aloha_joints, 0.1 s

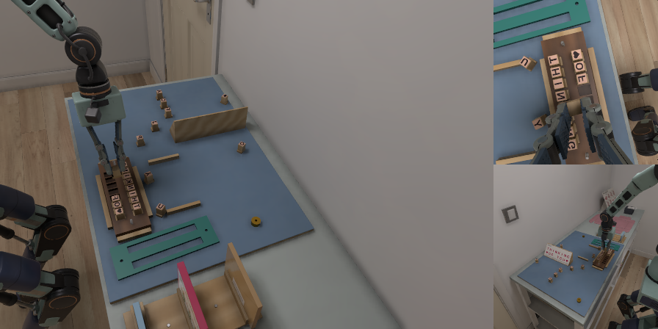R joints -32 17 -45 130 -5 34 79, 376 -130 127, 1 -25 -97, -100 -4 0, 17. Torso joints 336. Base. Camera 351 -778 781, 37 59 -72, 90 -42 11
[-0.550, 0.292, -0.791, 2.276, -0.079, 0.597, 1.379, 0.12, 0.336, 0.000, 0.000, 0.000]

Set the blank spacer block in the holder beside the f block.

[-0.498, 0.334, -0.784, 2.315, -0.054, 0.527, 1.357, 0.08, 0.336, 0.000, 0.000, 0.000]
